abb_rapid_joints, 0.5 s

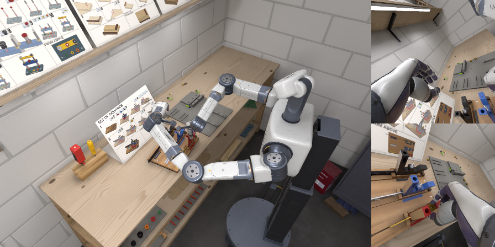R joints 90 12 -102 93 63 -104 135, 548 -46 93, 0 0 -100, 58 -82 0, 7, tips 15 31 124, 15 62 126, 7 44 68, -10 41 60, -21 40 54. L joints 75 20 -57 59 120 -58 -59, 684 -19 264, 10 -57 -82, -14 80 -58, 18, tips 15 -31 124, 21 -64 125, 4 -63 125, -12 -64 122, -27 -66 110. Torso joints 722. Base. Camera 172 970 1253, 26 -67 -70, -93 -36 -1
T_ROB_R: MoveAbsJ [89.7,12.0,-102.3,92.9,63.3,-104.4,135.4], vmax, fine, tool0;
T_ROB_R: g_MoveTo 7.1;
T_ROB_R: Set_thumb [14.5,31.0,124.0];
T_ROB_R: Set_index [15.4,62.3,125.6];
T_ROB_R: Set_middle [6.8,44.0,68.4];
T_ROB_R: Set_ring [-9.8,40.6,60.0];
T_ROB_R: Set_little [-21.2,40.0,54.5];
T_ROB_L: MoveAbsJ [74.9,19.5,-56.7,58.6,119.5,-58.3,-58.7], vmax, fine, tool0;
T_ROB_L: g_MoveTo 17.9;
T_ROB_L: Set_thumb [14.8,-30.6,124.2];
T_ROB_L: Set_index [20.8,-63.6,125.4];
T_ROB_L: Set_middle [3.6,-63.4,125.1];
T_ROB_L: Set_ring [-12.2,-63.6,121.9];
T_ROB_L: Set_little [-27.2,-65.8,109.7];
Set_torso [722.4];
Set_base [0.0,0.0,0.0];

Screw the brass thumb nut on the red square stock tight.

T_ROB_R: MoveAbsJ [93.7,26.1,-108.7,108.5,48.9,-72.6,95.7], vmax, fine, tool0;
T_ROB_R: g_MoveTo 13.2;
T_ROB_R: Set_thumb [14.8,26.9,123.9];
T_ROB_R: Set_index [14.6,66.3,125.4];
T_ROB_R: Set_middle [6.8,43.7,71.7];
T_ROB_R: Set_ring [-9.7,40.2,63.3];
T_ROB_R: Set_little [-21.3,39.3,57.7];
T_ROB_L: MoveAbsJ [74.2,19.5,-56.6,58.4,119.6,-58.1,-59.4], vmax, fine, tool0;
T_ROB_L: g_MoveTo 18.3;
T_ROB_L: Set_index [20.8,-64.4,125.1];
T_ROB_L: Set_little [-27.2,-66.0,109.8];
Set_torso [729.1];
Set_base [0.0,-0.1,0.0];
